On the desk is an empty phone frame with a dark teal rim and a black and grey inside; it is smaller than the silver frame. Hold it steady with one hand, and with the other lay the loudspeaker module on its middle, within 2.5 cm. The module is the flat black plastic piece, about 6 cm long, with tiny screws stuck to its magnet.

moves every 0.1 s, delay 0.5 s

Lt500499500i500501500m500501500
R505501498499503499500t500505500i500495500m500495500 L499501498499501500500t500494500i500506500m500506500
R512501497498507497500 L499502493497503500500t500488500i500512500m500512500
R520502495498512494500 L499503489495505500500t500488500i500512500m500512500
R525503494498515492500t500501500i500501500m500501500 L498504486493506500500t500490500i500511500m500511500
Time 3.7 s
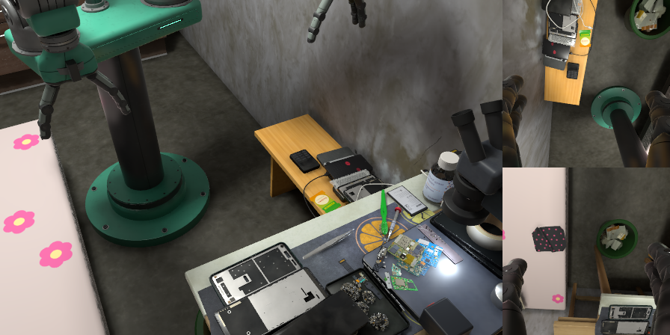C543 R422622418500600500583500556126t500425646i512574647m488574647e389521462 L550618501500600500417500444126t500575645i512426647m488426647e506530543

R530504493497518491500t500510503i500493502m500493502 L498504483492507499500t500493500i500511500m500511500
R535504493497521489500t500501500i500498500m500498500 L499505480490508499500t500495500i500511500m500511500
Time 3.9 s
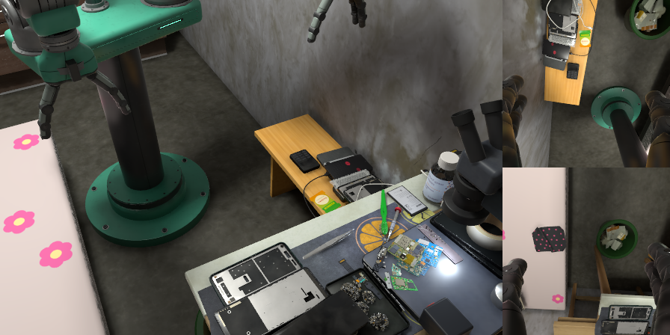C543 R422622418500600500583500556126t500425646i512574647m488574647e389521462 L550618501500600500417500444126t500574646i512427647m488427647e506530543

R541504492498524486500t500508502i500493502m500493502 L498507477489509498500t500495500i500511500m500511500
R546506491499527484500t500518502i500485502m500485502 L497509475487510498500t500494500i500511500m500511500
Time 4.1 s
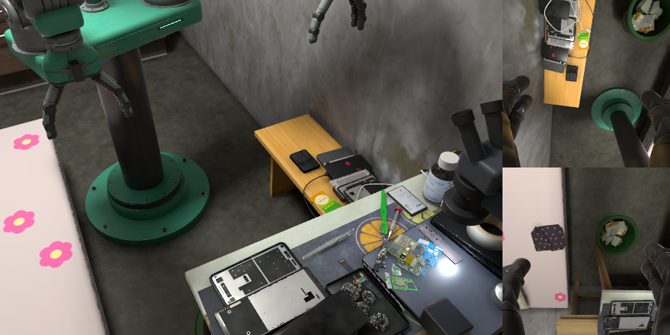C543 R425622417503600498586499550122t500430646i512569647m488569647e390521462 L549619499500600497415499447115t500567646i512435647m488435647e506530544

R550507490499529482500t500502500i500499500m500499500 L496511474486511497500t500493500i500511500m500511500
R553508490501531480500t500508501i500493501m500493501 L496512472485511497500t500492500i500511500m500511500
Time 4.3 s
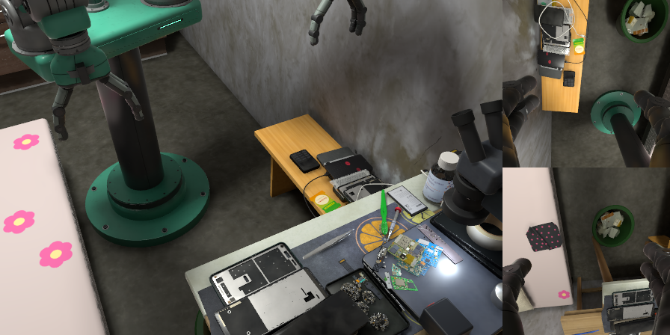C543 R431623415508600497591494540122t500430646i512569647m488569647e391522462 L549620496500600492413496451103t500561646i512441647m488441647e507531544

R554509490503531479500t500487496i500510497m500510497 L496513471485511496500t500491500i500512500m500512500
R554511491504530478500t500490497 L496514471485512495500t500491500i500512500m500512500
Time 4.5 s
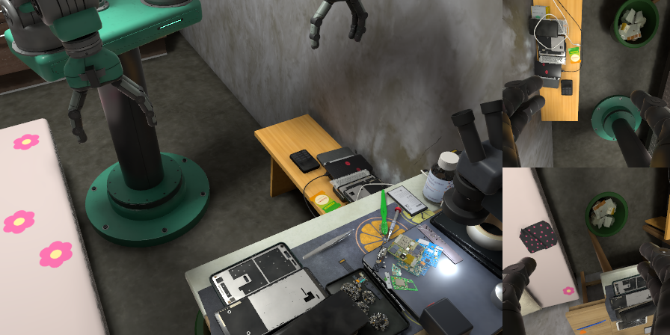C543 R438624414515599493596487525113t500434647i512565648m488565648e393523462 L549621491500599485410493456093t500558646i512448647m488448647e507531544

R555513491506529477500 L496515472485512494500t500491500i500512500m500512500
R554513490507528476500 L496516472485511494500t500491500i500506500m500506500
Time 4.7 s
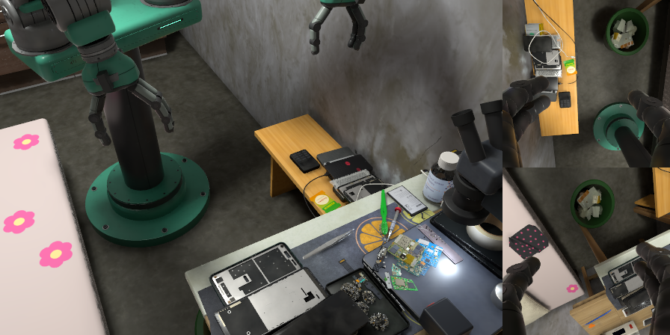C543 R448625412524597489597477506097t500444649i512558649m488558649e396525461 L548623486500597477407491464083t500554646i512454647m488454647e507532545

R555513490508527475500 L496516472485510493500t500489500i500505500m500505500
R555515491510526475500t500499500 L497516472484510492500t500488500
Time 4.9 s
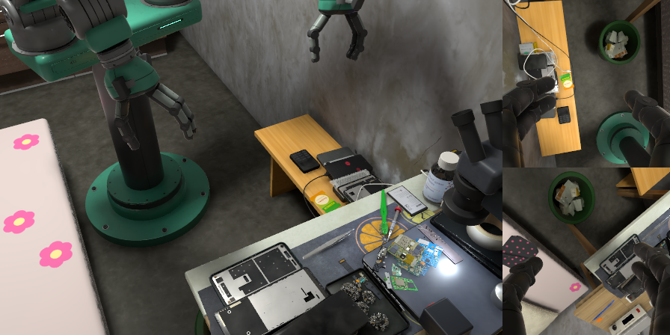C543 R460626409534593484592464485098t500443648i512559649m488559649e399528461 L548625480500594467404490472072t500550646i512460647m488460647e508534546

R551516491511524475500 L497516474485510493500t500499499
R546515491511521476500 L497516476487509493500t500491498i500509498m500509498
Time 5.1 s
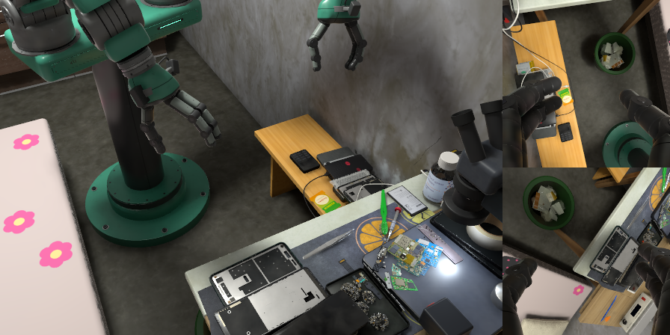C543 R471629407543588479580452465112t500435646i512565647m488565647e403532460 L547628473500591458402492482060t500544646i512467647m488467647e509537546

R543514491511519478500e516544501 L497515477487507493500t500496500i500501500m500501500
R539515492511516480500e521545506 L497513479488506493500t500492499i500505499m500505499
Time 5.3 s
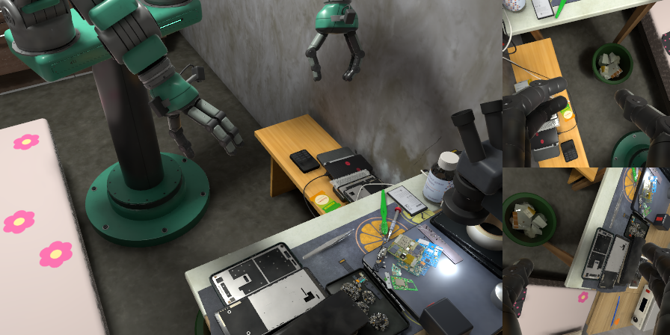C543 R483631405553581475563443448116t500433645i512567647m488567647e407537459 L546631467500586449401494490050t500539646i512472647m488472647e510540546

R536515492510514481500e523546512 L498512481489506493500t500484495i500510497m500510497
R534514492510514481500e526548518 L498511482490505493500t500499500i500497500m500497500
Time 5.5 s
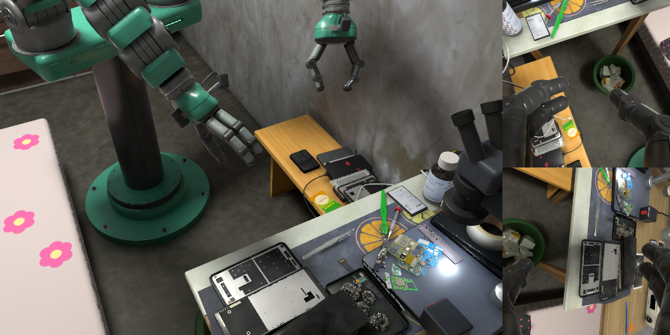C543 R494634403561574471543439433117t500432645i512567646m488567646e412544457 L545634461501580440400499498041t500532646i512473647m488473647e511545547

R532515491510513482500e531548521 L498513483490505493500t500503501
R532513491510512482500e533547520 L498513483490504493500i500492502m500492502e494528493
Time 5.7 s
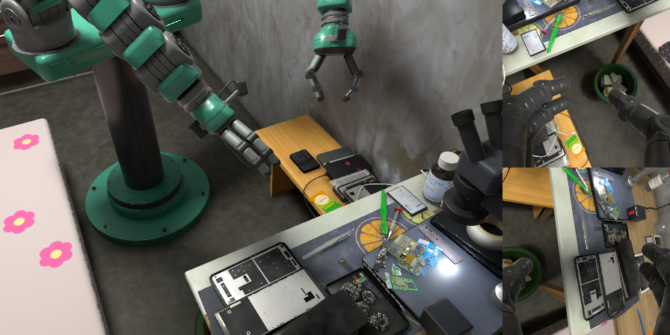C543 R504636400568566468523440423118t500432645i512567646m488567646e415552456 L545637456500575433400504504036t500530645i512477646m488477646e512551547

R533513491510511481500e534547518 L499513483491504493500e494527491
R533512491510510481500e533547513 L498513483491504494500e492527489
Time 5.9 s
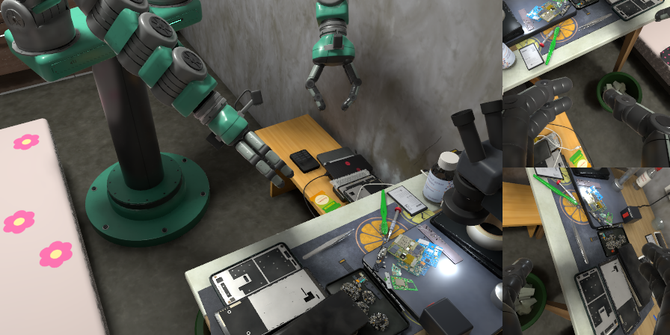C543 R512639399573560466507445417118t500432645i512567646m488567646e420561456 L544640452500569428401508508031t500526645i512478646m488478646e512558546

R533514491511509480500e531547509 L498512483490504493500e489531487
R534515490511508480500e529548504 L499513483490504493500e488533486
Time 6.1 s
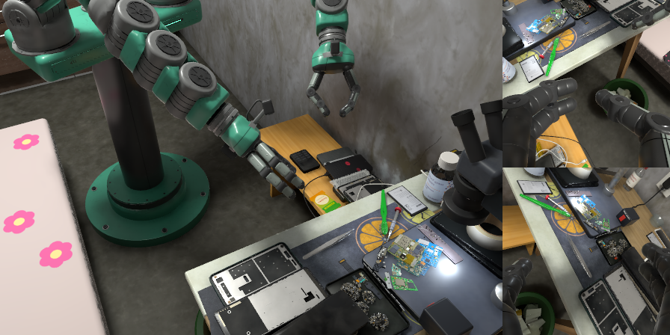C543 R519642397576554464493452412118t500432645i512567646m488567646e425570459 L544642448500564423402514511023t500520643i512481645m488481645e511564545

R534518490512508480500e528550500 L500512482490503492500e488533485
R532518490511507482500e525549498 L498512482491503493500e491529484
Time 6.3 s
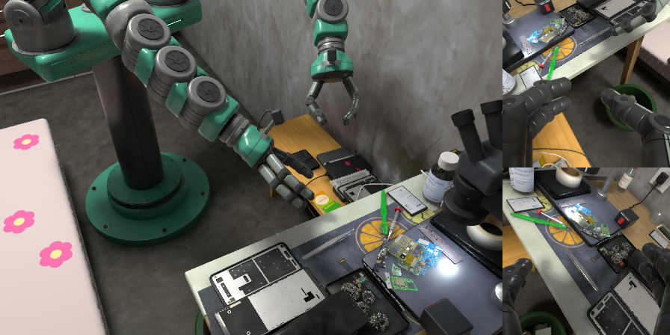C543 R525645395580548462481461410118t500432645i512567646m488567646e432579462 L544645445501559419403519513033t500525645i512475646m488475646e510570544

R529516490508504487500 L500511484494502495500e496521486
R525516491504502492500 L501510486497501497500e500514487
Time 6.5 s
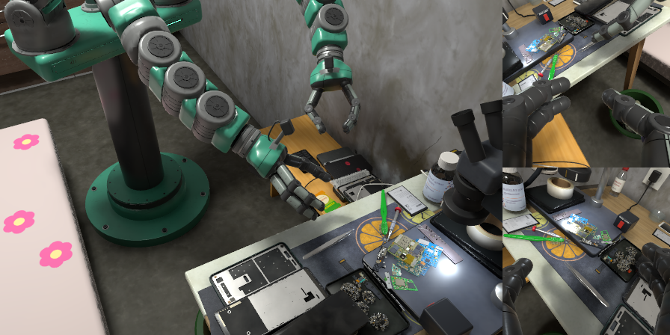C543 R532648393582541461470472409118t500432645i512567646m488567646e438587464 L543647441500553416404524515034t500526645i512475647m488475647e508575541

R521515493 L500508488498500499500e501509489
R518511494 L499506490e502505491
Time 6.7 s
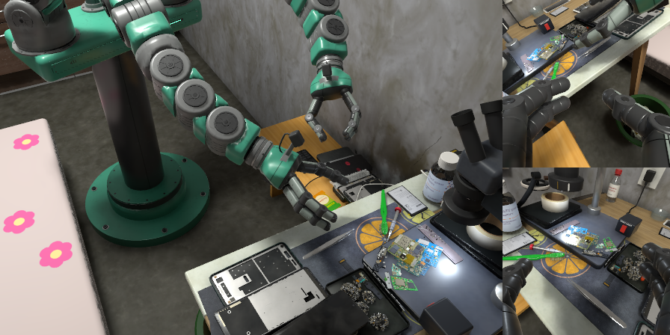C543 R539651391585533459462484409118t500432645i512567646m488567646e444596464 L544649437500548412406530516034t500526645i512475647m488475647e506582539

R513510495500500499500 L500505492e503503493
R509507496 L500504494e502502495
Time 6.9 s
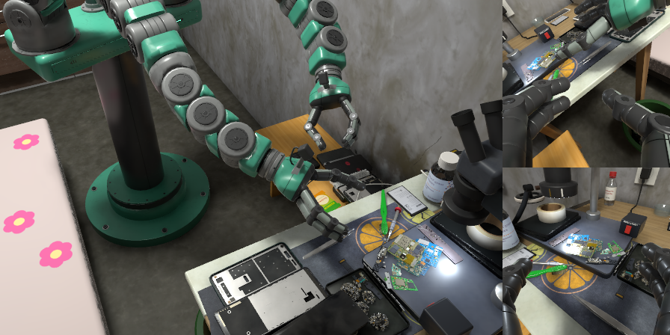C543 R545654388587527457457496410118t500432645i512567646m488567646e449605463 L543652434501542409408536516034t500526645i512475647m488475647e504588535

L500503498
hold
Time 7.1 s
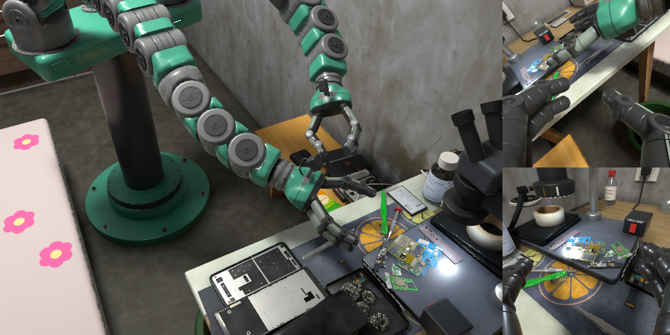C543 R550657387587524457456500410118t500432645i512567646m488567646e453612461 L543654431501541409409537516034t500526645i512475647m488475647e504591532

hold
R500501500
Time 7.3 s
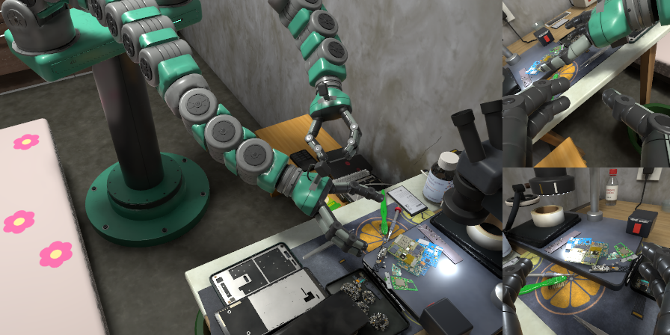C543 R553660385587524457456500410118t500432645i512567646m488567646e454617460 L543655429501540409409537515034t500526645i512475647m488475647e505592530

hold
hold
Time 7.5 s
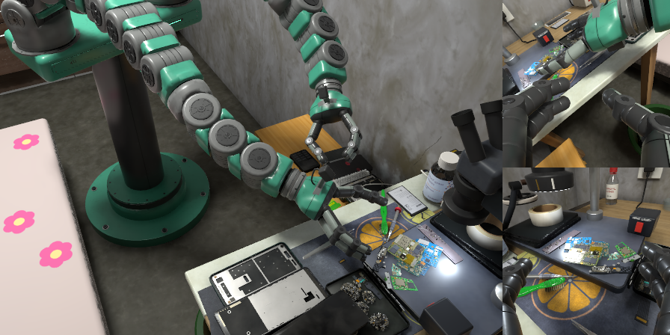C543 R555661385587524457456500410118t500432645i512567646m488567646e455620459 L543656428501540408409537515034t500526645i512475647m488475647e505592529

hold
R500501500
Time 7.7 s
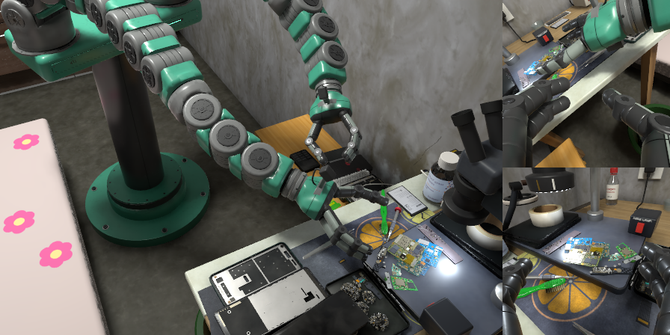C543 R555660384587523457456500410118t500432645i512567646m488567646e455621459 L543656428501540408409537515034t500526645i512475647m488475647e505593529

hold
hold
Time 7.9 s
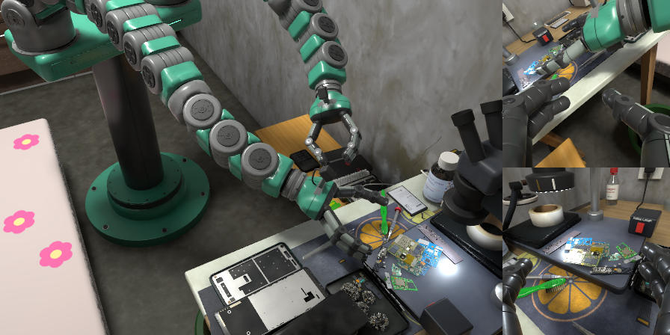C543 R555661385587523457456500410118t500432645i512567646m488567646e455621459 L543656428501540409408537515034t500526645i512475647m488475647e505593529

hold
R505500501
R510501502
R514502503
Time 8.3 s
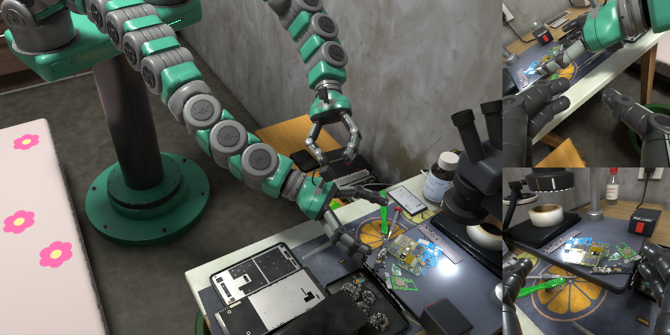C543 R555661385587523457456500410118t500432645i512567646m488567646e455621459 L543656428501540409408537515034t500526645i512475647m488475647e505593529

R515504504
R515506503
R512507502
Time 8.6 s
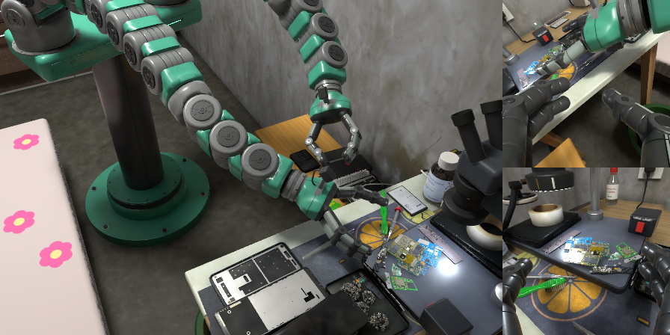C543 R555661384587523457456500410118t500432645i512567646m488567646e455621459 L543656428501540409408537515034t500526645i512475647m488475647e505593529

R508508501
R506508502
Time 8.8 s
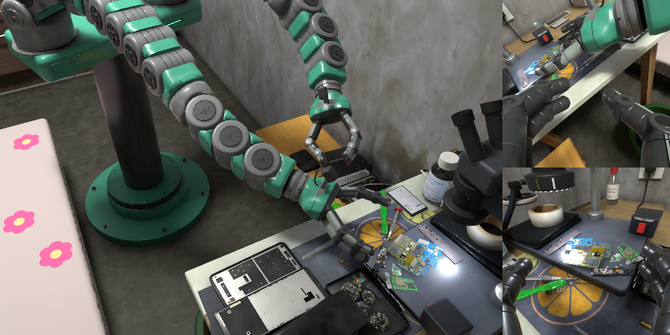C543 R557661385587523457456500410118t500432645i512567646m488567646e456622458 L543656428501540409408537515034t500526645i512475647m488475647e505593529

R503507500
R501505500
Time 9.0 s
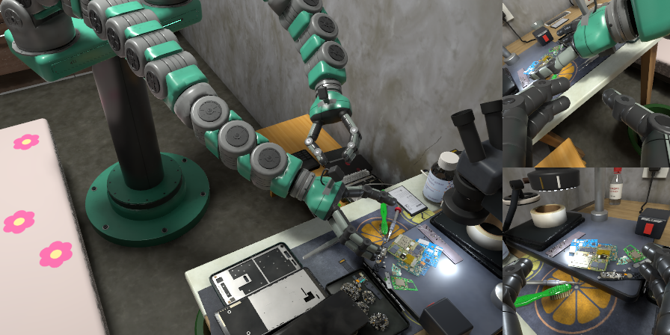C543 R560662386587523457456500410118t500432645i512567646m488567646e457624458 L543656428501540409408537515034t500526645i512475647m488475647e505593529

hold
hold
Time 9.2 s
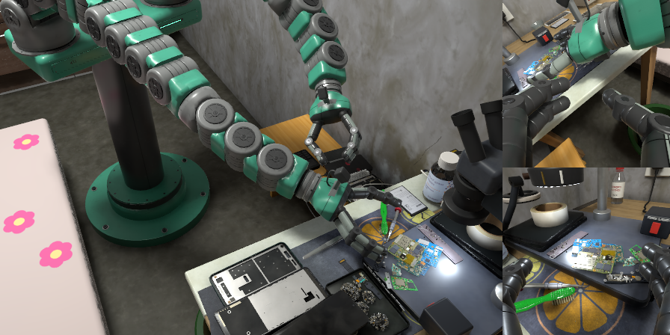C543 R562663386587524457456500410118t500432645i512567646m488567646e458627457 L543656428501540409408537515034t500526645i512475647m488475647e505592529

hold
R500502501
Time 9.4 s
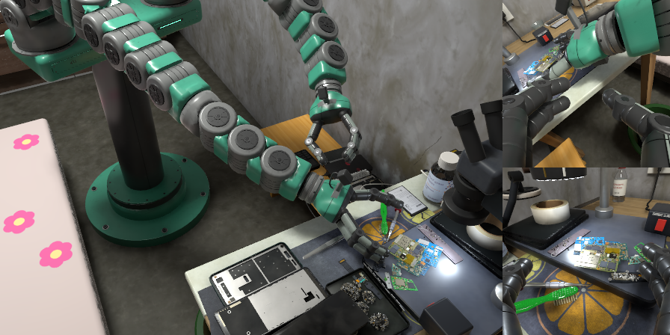C543 R564665386587524457456500410118t500432645i512567646m488567646e457630456 L543656428501540409408537515034t500526645i512475647m488475647e505593529

R500502502500501500500
R500501504500503500500
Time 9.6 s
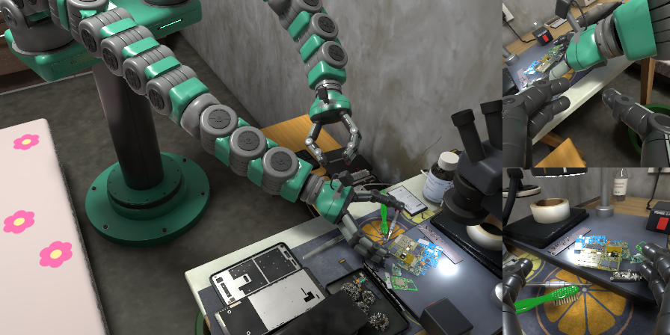C543 R564666386587523457456500410118t500432645i512567646m488567646e457631455 L543656428501540409408537515034t500526645i512475647m488475647e505593529

R500501505501504500500
R500501505501505500500m500499501e510495518
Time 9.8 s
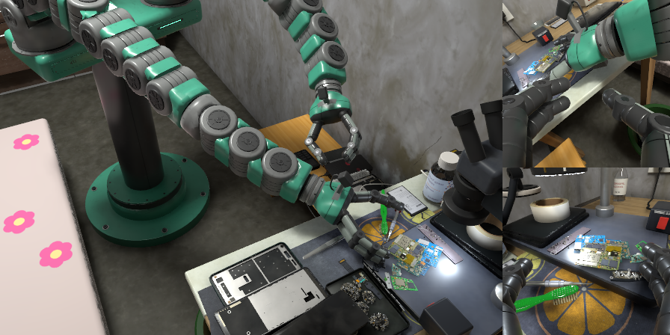C543 R564666386587523457456500410118t500432645i512567646m488567646e457632455 L543656428501540409408537515034t500526645i512475647m488475647e505593529

R500501504501506500500m500498501e510498519
R500501504500507500500e509501519
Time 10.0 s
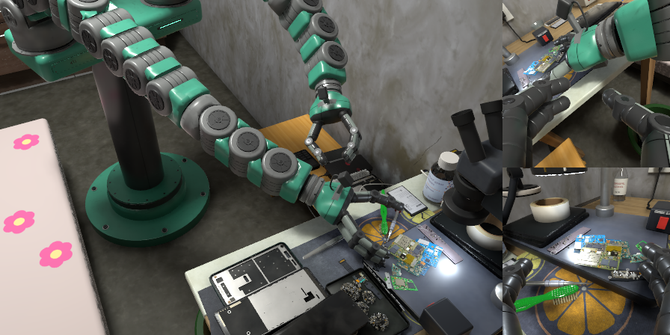C543 R564666386587523457456500410118t500432645i512567646m488567646e457632455 L543656428501540409408537515034t500526645i512475647m488475647e505593529

R500501504500506500500e508502518
R500501504501505500500m500497501e506502514
